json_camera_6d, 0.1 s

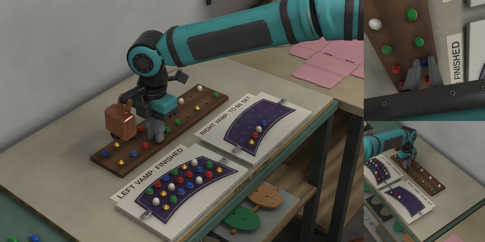R -63 34 1326, 3 81 58, 77 35 -54, 15. Camera 1648, -3 -81 -59
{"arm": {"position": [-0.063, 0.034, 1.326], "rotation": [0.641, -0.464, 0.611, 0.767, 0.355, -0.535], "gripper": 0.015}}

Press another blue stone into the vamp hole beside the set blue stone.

{"arm": {"position": [-0.063, 0.033, 1.325], "rotation": [0.641, -0.463, 0.612, 0.767, 0.356, -0.535], "gripper": 0.000}}
